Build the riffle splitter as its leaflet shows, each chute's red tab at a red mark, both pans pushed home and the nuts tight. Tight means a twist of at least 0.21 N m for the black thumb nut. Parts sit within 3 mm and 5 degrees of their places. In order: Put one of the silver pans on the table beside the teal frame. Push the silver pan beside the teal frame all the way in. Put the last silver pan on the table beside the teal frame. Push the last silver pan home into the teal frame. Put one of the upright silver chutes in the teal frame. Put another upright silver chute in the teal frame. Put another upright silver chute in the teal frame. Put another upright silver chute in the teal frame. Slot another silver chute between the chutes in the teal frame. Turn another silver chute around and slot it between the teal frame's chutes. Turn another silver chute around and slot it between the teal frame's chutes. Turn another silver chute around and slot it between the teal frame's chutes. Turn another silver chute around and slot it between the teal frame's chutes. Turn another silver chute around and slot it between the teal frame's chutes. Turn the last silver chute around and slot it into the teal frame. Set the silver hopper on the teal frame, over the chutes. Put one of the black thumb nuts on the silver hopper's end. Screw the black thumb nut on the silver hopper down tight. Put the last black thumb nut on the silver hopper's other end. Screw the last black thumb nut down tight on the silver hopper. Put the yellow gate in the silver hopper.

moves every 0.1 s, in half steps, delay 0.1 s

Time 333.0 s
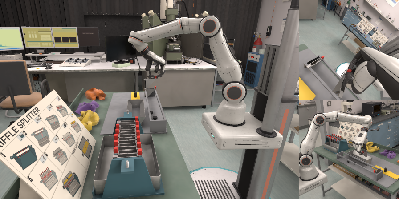C520 R517578561500600501594499534000t524550654i526578657m509564589r486561580l469560572e583497510

R479452435503464501500
R480464437503464501500
R482474440501464502500
R485480443501464502500
R486486449501464502500
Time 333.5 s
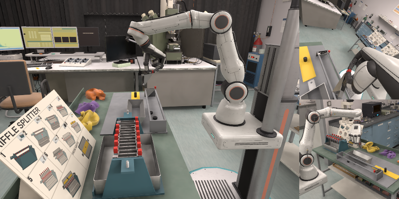C520 R511567545499600504577499564000t524550654i526578657m509564589r486561580l469560572e591493502

R486488452499464503500
R486490449499464503500
R486492445500464504500
R483494444500464504500
R484496442499464503500
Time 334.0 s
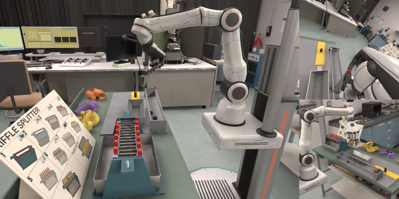C520 R506565530496600504550498586000t524550654i526578657m509564589r486561580l469560572e599491497

R485498443499464503500
R484498442500462504500
R484498442500464504500
R482498440498464504500
R481498441498464504500
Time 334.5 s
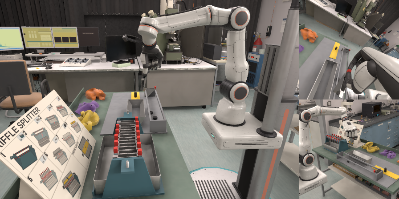C520 R501564514493600504517498598000t524550654i526578657m509564589r486561580l469560572e606490495

R482498443498464504500
R482498440498462504500
R482498443498464504500
R482496443498464504500
R482498443498464504500
